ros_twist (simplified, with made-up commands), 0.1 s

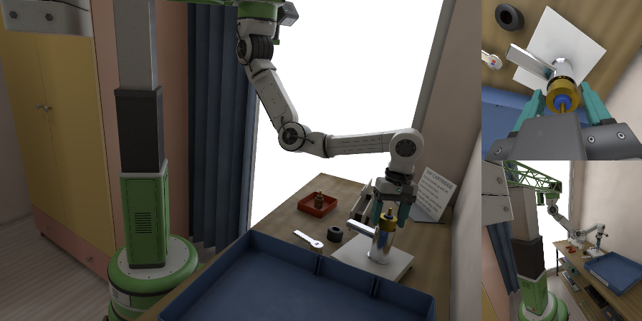R 656 -490 161, 0 0 -100, 98 -20 0, 60. Base. Camera 129 -1162 582, 14 93 -34, 99 -13 5

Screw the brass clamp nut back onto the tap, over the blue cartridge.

twist: {linear: {x: 0.000, y: 0.000, z: 0.000}, angular: {x: 0.03, y: -0.01, z: 1.92}}
gripper: {position: 0.060}
cmd_vel: {linear: {x: 0.000, y: 0.000}, angular: {z: 0.00}}
